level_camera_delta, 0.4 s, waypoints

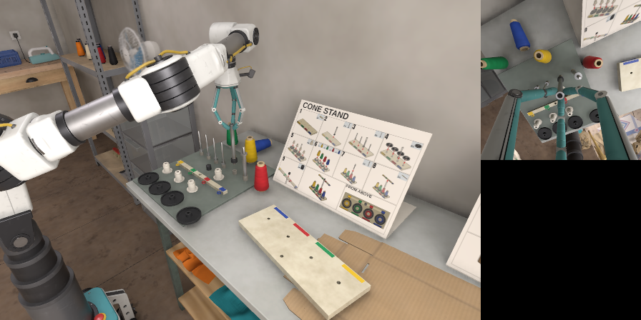R -57 426 972, 0 100 1, -23 1 -97, 12, tips 0 -14 198, 10 6 198, -10 6 198. Base. Camera 630, -3 50 87, 100 6 0

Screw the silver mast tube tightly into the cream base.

R512370455500471500488t500509497i488494495m510492496 B500500500
